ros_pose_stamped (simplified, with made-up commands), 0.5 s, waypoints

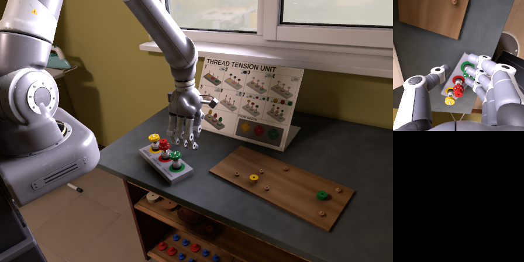R 471 -31 893, 0 0 -100, -95 -32 0, 35, tips 0 -30 175, 30 28 178, 0 28 178, -30 28 178. Camera -31 -678 1406, 54 66 -51, 74 -67 -9
pose: {position: {x: 0.4707, y: -0.0311, z: 0.8931}, orientation: {x: -0.812, y: 0.583, z: 0.003, w: 0.000}}
gripper: {position: 0.0352}
thumb: {thumb_x: 0.0000, thumb_y: -0.0302, thumb_z: 0.1755}
index: {index_x: 0.0303, index_y: 0.0282, index_z: 0.1780}
middle: {middle_x: 0.0000, middle_y: 0.0283, middle_z: 0.1780}
ring: {ring_x: -0.0303, ring_y: 0.0278, ring_z: 0.1779}

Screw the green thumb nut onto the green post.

pose: {position: {x: 0.5178, y: -0.1512, z: 0.8703}, orientation: {x: -0.973, y: 0.230, z: 0.000, w: 0.002}}
gripper: {position: 0.0348}
thumb: {thumb_x: 0.0000, thumb_y: -0.0297, thumb_z: 0.1762}
index: {index_x: 0.0303, index_y: 0.0276, index_z: 0.1776}
middle: {middle_x: 0.0000, middle_y: 0.0279, middle_z: 0.1779}
ring: {ring_x: -0.0303, ring_y: 0.0282, ring_z: 0.1775}
